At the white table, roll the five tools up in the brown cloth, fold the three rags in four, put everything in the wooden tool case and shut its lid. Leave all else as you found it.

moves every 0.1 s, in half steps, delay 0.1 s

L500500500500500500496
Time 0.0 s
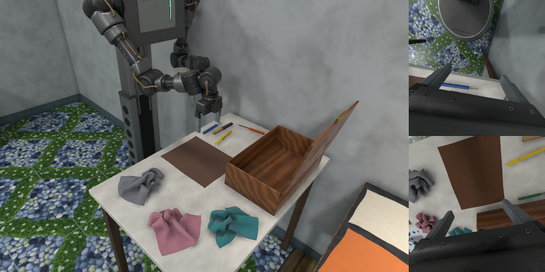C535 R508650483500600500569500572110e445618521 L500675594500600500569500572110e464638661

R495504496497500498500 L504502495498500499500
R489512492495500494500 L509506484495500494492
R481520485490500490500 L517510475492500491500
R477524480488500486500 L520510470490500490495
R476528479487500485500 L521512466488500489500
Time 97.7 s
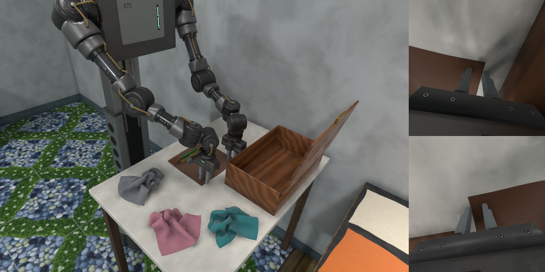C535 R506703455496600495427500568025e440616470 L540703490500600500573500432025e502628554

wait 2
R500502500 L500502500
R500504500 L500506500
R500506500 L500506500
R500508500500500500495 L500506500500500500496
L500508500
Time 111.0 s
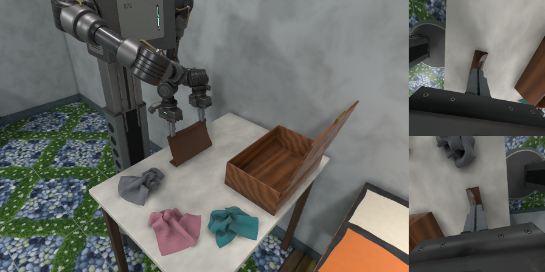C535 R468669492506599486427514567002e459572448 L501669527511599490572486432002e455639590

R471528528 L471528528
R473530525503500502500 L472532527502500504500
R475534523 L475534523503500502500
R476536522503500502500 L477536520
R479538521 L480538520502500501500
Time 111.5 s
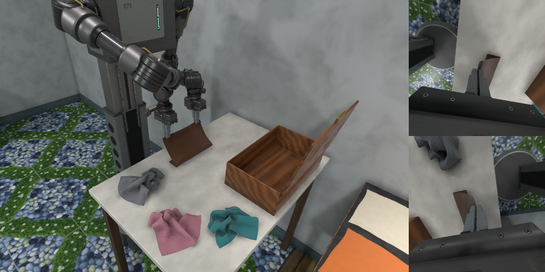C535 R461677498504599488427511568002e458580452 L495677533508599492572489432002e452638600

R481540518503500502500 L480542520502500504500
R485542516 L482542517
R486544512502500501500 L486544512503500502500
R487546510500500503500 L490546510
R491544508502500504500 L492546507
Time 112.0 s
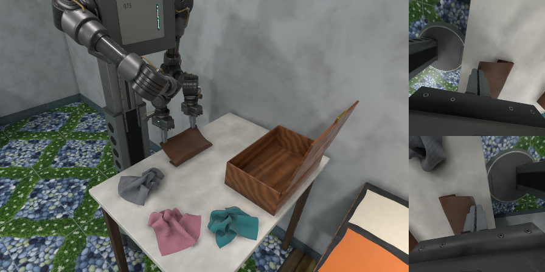C535 R457687502503599490427509568002e455589455 L490687537507600494573491432002e456638609

R496542505 L495542506500500503500
R499538502e471538495 L498536503502500504500
R500534500502500501500e464540491 L498532499
R501530496e470532490 L501530496
R504526495503500500500 L504528495502500501500
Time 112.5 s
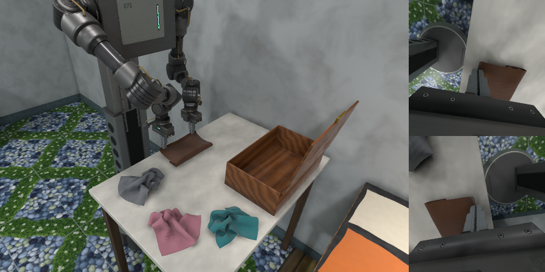C535 R456697503500600491427506568002e450598456 L490697538505600496573493432002e463638612

R505522496 L507524498
R504518498502500501500 L504516498
R501510498 L501510498
hold
hold
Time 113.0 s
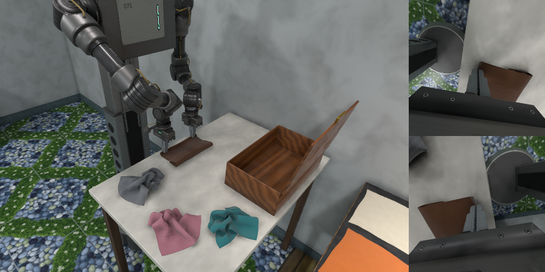C535 R457701502500600492427505568002e447601455 L491701537504600496573494432002e468638612

hold
R499500502 L497500500
R496502505 L495500504
R495504506 L494502505
R494502505500500500507 L494502505500500503510
R494502505 L495502504500500503507
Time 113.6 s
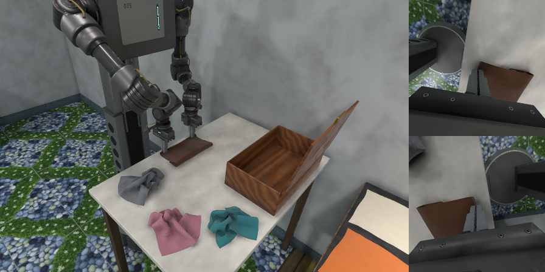C535 R457701503500600492427505568002e447602456 L490701538504600496573494432002e469638612

R495500504500500500514 L495500504500500500514
R495500504 L495500504
R498500503500500500506 L496500505500500500514
R496498505 L498498503
L496498502
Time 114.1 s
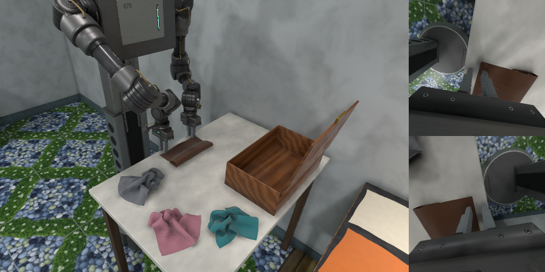C535 R455702504500600492427505568022e446603456 L489702539504600496573495432021e468638613

L496498502
R500500500
hold
hold
R497492500 L500490500
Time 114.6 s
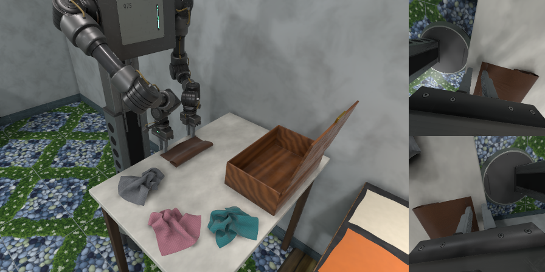C535 R455701504500600492427505568022e446603456 L488701539503600496573495432021e467638614

R496482499 L500480500
R496474499 L497474500
R496472499 L499472502
R494472498 L499472502
R494472495 L500472500500500500510
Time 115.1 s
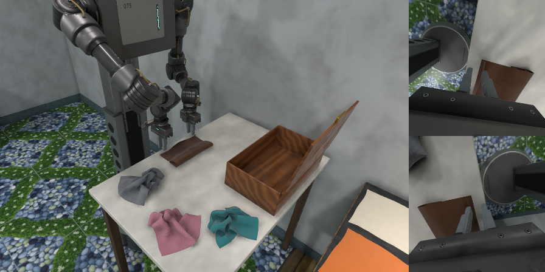C535 R454697504500600492427505568022e447601455 L488697539503600496573495432021e462638612

R493470490 L501476496
R489472482 L500478490502500501518
R485472471503502500500 L502480481
R480472460504502501500e483472447 L502478471503500502509
R476472452507502500500e473470437 L502480464
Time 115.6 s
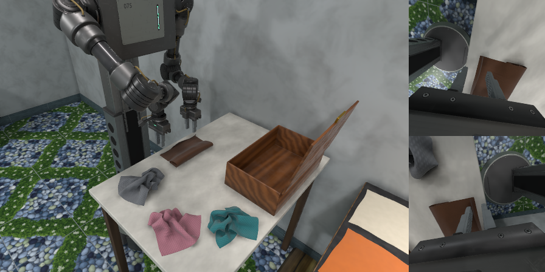C535 R452690501500600493427505568022e447597450 L488691538503600497573496432041e455638608

R474474448507500500503e465470431 L503482460503500502510
R474476445507502500500e456472429 L504484455503500502500
R477476445506502499500 L504486452503500502509
R479478449 L502490454
R482478454503500500500 L503494457502500501505
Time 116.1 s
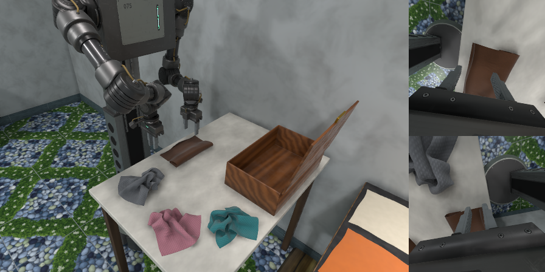C535 R445683487500600499428501570025e436588431 L489686526501600500573499432070e456639593

R486480459 L504500455
R492482461 L502504454500500500505
R494486462 L502510448
R496486462 L502512448500500500505
R497486465 L503516447
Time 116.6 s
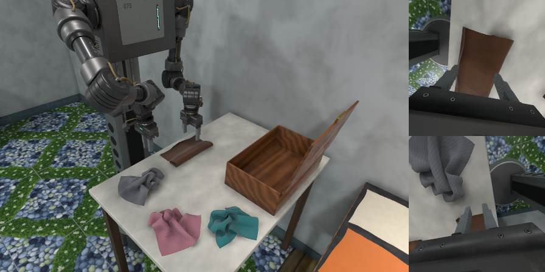C535 R443679478500600500428501570025e430584424 L489687516500600500573500432080e461640586

R499488469 L502516451499500502505
R498490473 L501514456
R499492479 L501510466
R498494489 L500506480
hold
